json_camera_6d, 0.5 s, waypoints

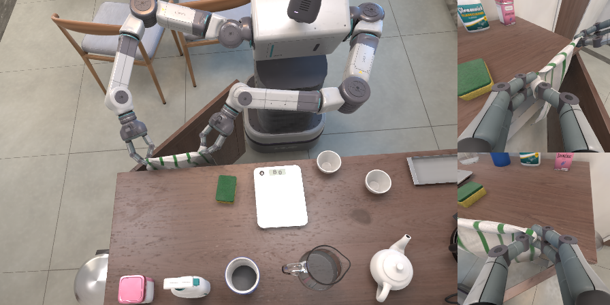R -298 27 1213, 36 92 19, -92 38 -9, 0, tips 0 -5 146, 12 4 147, -12 1 147. L -87 -10 1207, -55 81 19, -74 -58 33, 0, tips 0 3 145, 12 -3 147, -12 -1 147. Camera 1971, -8 -42 -91
{"right": {"position": [-0.298, 0.027, 1.213], "rotation": [0.154, 0.139, -0.978, -0.921, 0.378, -0.092], "gripper": 0.000, "thumb": [0.000, -0.005, 0.146], "index": [0.012, 0.004, 0.147], "middle": [-0.012, 0.001, 0.147]}, "left": {"position": [-0.087, -0.010, 1.207], "rotation": [-0.384, -0.039, -0.923, -0.742, -0.582, 0.333], "gripper": 0.000, "thumb": [0.000, 0.003, 0.145], "index": [0.012, -0.003, 0.147], "middle": [-0.012, -0.001, 0.147]}}

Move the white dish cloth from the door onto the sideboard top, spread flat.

{"right": {"position": [-0.281, 0.210, 1.159], "rotation": [0.130, 0.145, -0.981, -0.935, 0.348, -0.073], "gripper": 0.000, "thumb": [0.000, 0.020, 0.130], "index": [0.012, -0.016, 0.136], "middle": [-0.012, -0.018, 0.136]}, "left": {"position": [-0.075, 0.144, 1.156], "rotation": [-0.319, -0.168, -0.933, -0.692, -0.631, 0.350], "gripper": 0.000, "thumb": [0.000, -0.019, 0.131], "index": [0.012, 0.018, 0.136], "middle": [-0.012, 0.018, 0.136]}}
